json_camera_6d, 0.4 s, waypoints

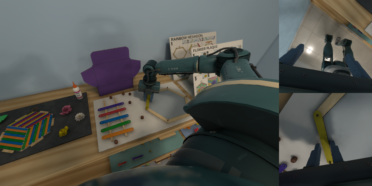R 51 37 693, -1 74 67, 99 12 -12, 26. L -327 172 97, 0 74 67, 75 -44 49, 110. Base. Head -41 42. Camera 524, 0 -74 -67
{"right": {"position": [0.051, 0.037, 0.693], "rotation": [0.167, -0.660, 0.732, 0.986, 0.117, -0.120], "gripper": 0.026}, "left": {"position": [-0.327, 0.172, 0.097], "rotation": [-0.660, -0.504, 0.558, 0.752, -0.443, 0.488], "gripper": 0.110}, "base": [0.000, 0.000, 0.000], "head": [-0.721, 0.736]}

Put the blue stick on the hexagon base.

{"right": {"position": [0.027, 0.028, 0.661], "rotation": [0.335, -0.625, 0.705, 0.942, 0.228, -0.245], "gripper": 0.026}, "left": {"position": [-0.327, 0.172, 0.097], "rotation": [-0.660, -0.504, 0.558, 0.752, -0.444, 0.488], "gripper": 0.110}, "base": [0.000, 0.000, 0.000], "head": [-0.720, 0.736]}
